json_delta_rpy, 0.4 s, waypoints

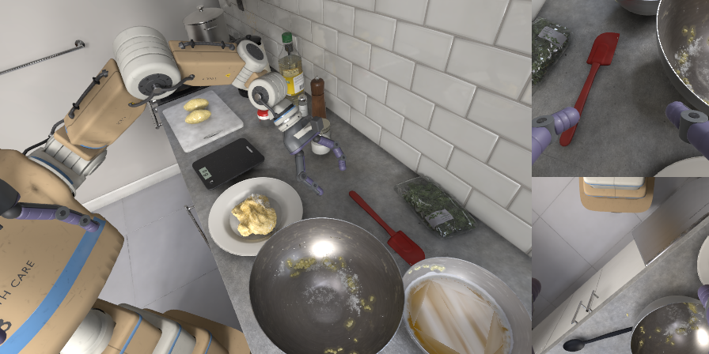R 282 35 368, 0 0 -100, 0 100 0, 126, tips 0 -74 146, 0 74 147. L 553 436 171, 60 -26 -76, -43 -90 -3, 71, tips 0 46 146, 0 -42 144. Camera 640 -10 649, -35 62 -70, 93 32 -17

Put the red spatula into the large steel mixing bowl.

{"right": {"position": {"x": 0.1, "y": 0.2, "z": 0.0}}, "left": {"position": {"x": 101.3, "y": 13.0, "z": -31.0}, "rotation": {"roll": -4.6, "pitch": -7.1, "yaw": 12.2}, "grip": 0.49, "thumb": {"thumb_x": 0.0, "thumb_y": -6.6, "thumb_z": -3.4}, "index": {"index_x": 0.0, "index_y": 4.9, "index_z": -1.6}}}
